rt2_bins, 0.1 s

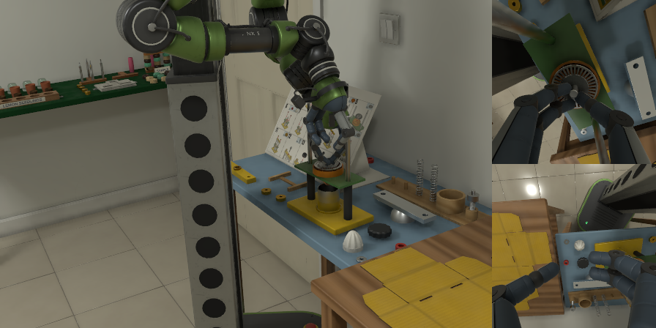R 180 -256 281, 0 0 -100, -51 86 0, 36, tips 0 -27 130, 12 26 130, -12 26 130. L 200 -29 166, -5 4 -100, 100 -2 -5, 1, tips 0 10 145, 12 -12 147, -12 -5 145. Base. Camera 59 -1466 732, -5 93 -37, 100 2 -7

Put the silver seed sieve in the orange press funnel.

0 128 128 128 128 128 128 183 128 128 128 128 128 128 128 128 128 128 128 126 128 128 128 255 128 128 128 128 128 128 128 128 128 128 128 128
